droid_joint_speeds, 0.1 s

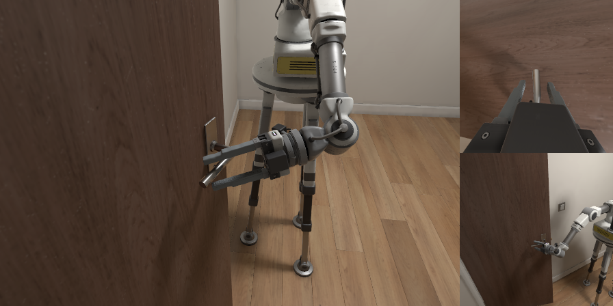R joints -95 78 2 53 -90 74 50, 181 707 1020, 93 30 -21, 25 -10 96, 46. Torso joints 416. Camera 71 1165 1386, 14 -81 -57, -99 -15 -3

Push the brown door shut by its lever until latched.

[0.06, 0.08, -0.02, -0.17, 0.00, -0.06, -0.10, 0.42, 0.000]
